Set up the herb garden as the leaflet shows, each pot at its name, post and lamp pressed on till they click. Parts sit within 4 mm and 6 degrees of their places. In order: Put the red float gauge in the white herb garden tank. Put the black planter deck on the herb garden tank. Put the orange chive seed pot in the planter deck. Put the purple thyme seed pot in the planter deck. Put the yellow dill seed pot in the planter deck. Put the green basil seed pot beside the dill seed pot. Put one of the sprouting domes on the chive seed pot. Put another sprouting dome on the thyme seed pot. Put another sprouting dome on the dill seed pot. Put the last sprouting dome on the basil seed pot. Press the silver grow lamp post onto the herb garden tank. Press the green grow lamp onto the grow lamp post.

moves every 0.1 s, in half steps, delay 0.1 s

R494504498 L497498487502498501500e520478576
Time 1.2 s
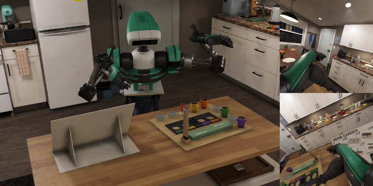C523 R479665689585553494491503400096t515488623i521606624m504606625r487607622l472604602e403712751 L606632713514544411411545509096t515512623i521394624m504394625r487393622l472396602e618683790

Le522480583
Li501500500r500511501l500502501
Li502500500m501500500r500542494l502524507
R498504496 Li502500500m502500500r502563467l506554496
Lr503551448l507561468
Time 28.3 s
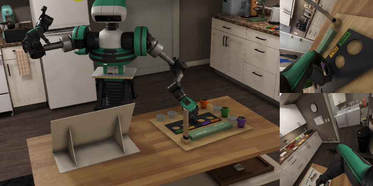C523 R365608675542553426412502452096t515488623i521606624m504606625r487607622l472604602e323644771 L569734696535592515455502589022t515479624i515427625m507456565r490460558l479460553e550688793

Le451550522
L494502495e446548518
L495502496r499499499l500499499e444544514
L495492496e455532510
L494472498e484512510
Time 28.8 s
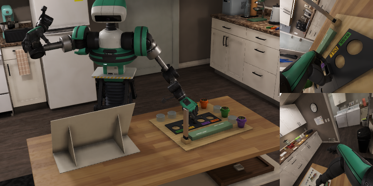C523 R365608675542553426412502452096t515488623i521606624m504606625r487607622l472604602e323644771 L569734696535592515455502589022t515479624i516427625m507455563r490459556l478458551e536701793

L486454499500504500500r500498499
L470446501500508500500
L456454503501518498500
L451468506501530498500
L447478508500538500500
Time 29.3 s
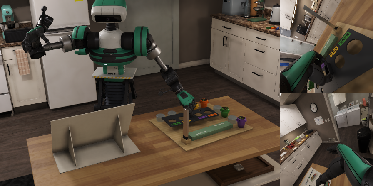C523 R365608675542553426412502452096t515488623i521606624m504606625r487607622l472604602e323644771 L562723697537592511466503594022t515479624i516427625m507455563r490457556l478458551e538700794

L438482509502542501500
L431482511502544501500
L426482511502546501500
L423480512500546500500
L423480512500546500500
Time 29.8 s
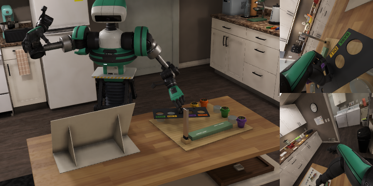C523 R365608675542553426412502452096t515488623i521606624m504606625r487607622l472604602e323644771 L546718700539592496504502600022t515479624i516427625m507455563r490457556l478458551e541697803

L424482510502546501500
L424482510502546501500
L423482509502546501500
L423482509502546501500
L423482509502546501500
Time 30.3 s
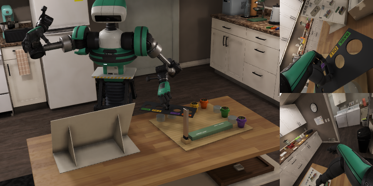C523 R365608675542553426412502452096t515488623i521606624m504606625r487607622l472604602e323644771 L528713703535592482543502590022t515479624i516427625m507455563r490457556l478458551e546692806

L423482509502546501500
L421482507502548501500
L421480507502548504500t502481496i502519496
L420480506502546504500
L419480503502546501500
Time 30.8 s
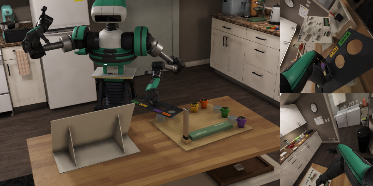C523 R365608675542553426412502452096t515488623i521606624m504606625r487607622l472604602e323644771 L510707707525592470575502566022t516479624i516427625m507455563r490457556l478458551e552686802

L419482501502546501500
L422482497500546503500
L420482493500548503500
L418484486500548503500e506490474
L416484480500548503500e501496464
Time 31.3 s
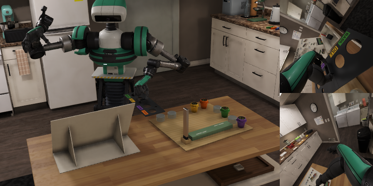C523 R365608675542553426412502452096t515488623i521606624m504606625r487607622l472604602e323644771 L492703708512592463595501532022t516479624i516427626m507455563r490457556l478458551e557679789

L417486475500546503500
L418488474500546503500
L421488471500546503500
L419492472503546503500e480508455
L423490470502546501500e475510456
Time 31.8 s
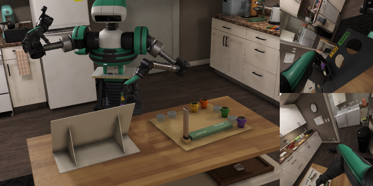C523 R365608675542553426412502452096t515488623i521606624m504606625r487607622l472604602e323644771 L474700703497592462600500493022t516479624i516427626m507455563r490457556l478458551e551680768

L425490472502546501500e473508457
L428490474502546501500
L428490474502544501500
L429490473500544500500
L429490473500546500500
